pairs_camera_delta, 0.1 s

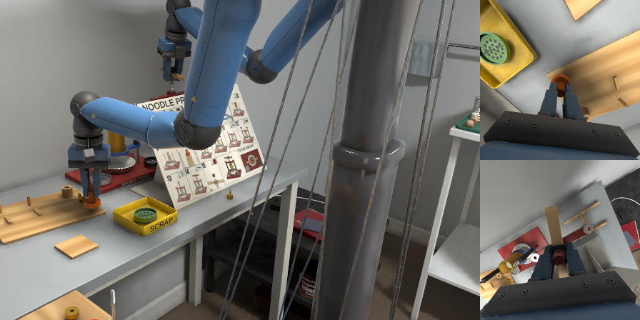R -220 -269 1500, -17 84 52, 84 -15 52, 27. L -380 80 1192, -6 93 36, -99 -2 -12, 17. Base. Camera 595, 6 -93 -37

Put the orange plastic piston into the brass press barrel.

R: position x=+1 y=-1 z=-1 rotation rx=+0.1 ry=-0.1 rz=+0.1 grip=-27 | L: position x=+2 y=-42 z=+21 grip=-17 | base forward=+0 left=+0 turn_left=+0.0
